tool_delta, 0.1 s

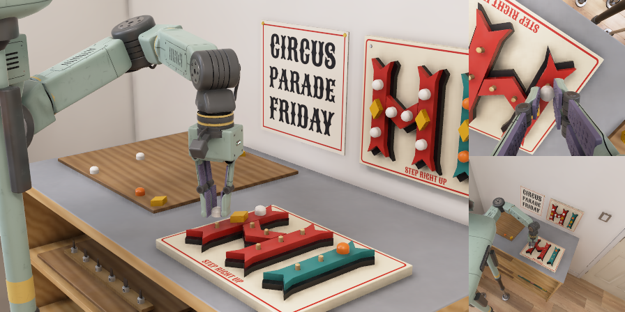R -36 473 1218, 0 100 0, -92 0 38, 19. Base. Camera 556, 0 30 95, 100 1 0

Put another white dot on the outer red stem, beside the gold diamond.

R500500512500500500492 B500500500
